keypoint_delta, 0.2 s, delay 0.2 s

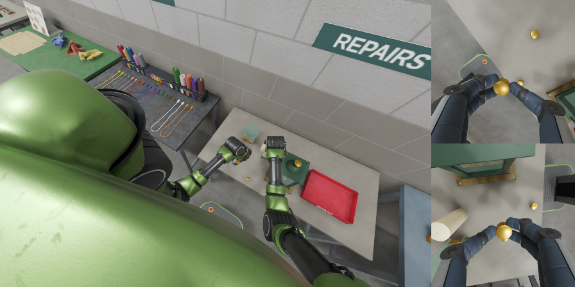R 311 822 366, -4 100 -7, -55 -8 -83, 14, tips 0 -17 144, 12 13 145, -12 15 146. L 140 825 325, -7 100 -3, 95 7 29, 14, tips 0 16 144, 12 -15 145, -12 -15 146. Base. Camera 1018, 0 88 48, 100 0 0

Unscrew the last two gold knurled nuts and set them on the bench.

R481614503491498490510501511t500513495i500491497m500487495 L481614505486498495514500501t500490497i500509497m500509497 B500500500
